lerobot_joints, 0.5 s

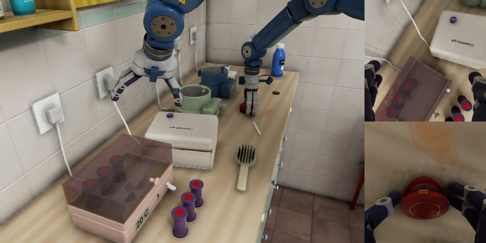R joints 104 23 56 -6 -47 -143, 627 -424 836, 0 1 -100, -58 82 1, 76, tips 0 -48 145, 12 45 146, -12 45 146. L joints 149 -9 102 51 -22 2, 644 131 1079, 47 -22 -86, -72 -65 -22, 126, tips 0 75 145, 12 -74 147, -12 -74 147. Torso joints 769. Camera 194 590 1351, 53 -70 -47, -80 -60 -2
{"right_j1.pos": 103.9, "right_j2.pos": 22.7, "right_j3.pos": 55.6, "right_j4.pos": -5.9, "right_j5.pos": -46.8, "right_j6.pos": -143.4, "right_grip.pos": 60, "right_thumb_x.pos": 0.0, "right_thumb_y.pos": -47.8, "right_thumb_z.pos": 145.2, "right_index_x.pos": 11.5, "right_index_y.pos": 45.2, "right_index_z.pos": 146.2, "right_middle_x.pos": -11.5, "right_middle_y.pos": 45.2, "right_middle_z.pos": 146.3, "left_j1.pos": 148.5, "left_j2.pos": -8.6, "left_j3.pos": 102.5, "left_j4.pos": 50.5, "left_j5.pos": -22.1, "left_j6.pos": 1.7, "left_grip.pos": 100, "left_thumb_x.pos": 0.0, "left_thumb_y.pos": 75.1, "left_thumb_z.pos": 145.4, "left_index_x.pos": 11.5, "left_index_y.pos": -74.1, "left_index_z.pos": 146.5, "left_middle_x.pos": -11.5, "left_middle_y.pos": -74.1, "left_middle_z.pos": 146.5, "t1.pos": 769.1}

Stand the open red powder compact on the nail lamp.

{"right_j1.pos": 103.6, "right_j2.pos": 22.6, "right_j3.pos": 55.5, "right_j4.pos": -6.0, "right_j5.pos": -46.5, "right_j6.pos": -143.3, "right_grip.pos": 47, "right_thumb_x.pos": 0.0, "right_thumb_y.pos": -41.4, "right_thumb_z.pos": 145.1, "right_index_x.pos": 11.5, "right_index_y.pos": 40.4, "right_index_z.pos": 146.1, "right_middle_x.pos": -11.5, "right_middle_y.pos": 40.3, "right_middle_z.pos": 146.2, "left_j1.pos": 148.4, "left_j2.pos": -8.7, "left_j3.pos": 102.2, "left_j4.pos": 50.1, "left_j5.pos": -22.2, "left_j6.pos": 2.1, "left_grip.pos": 100, "left_thumb_x.pos": 0.0, "left_thumb_y.pos": 75.1, "left_thumb_z.pos": 145.4, "left_index_x.pos": 11.5, "left_index_y.pos": -74.1, "left_index_z.pos": 146.5, "left_middle_x.pos": -11.5, "left_middle_y.pos": -74.1, "left_middle_z.pos": 146.5, "t1.pos": 768.6}
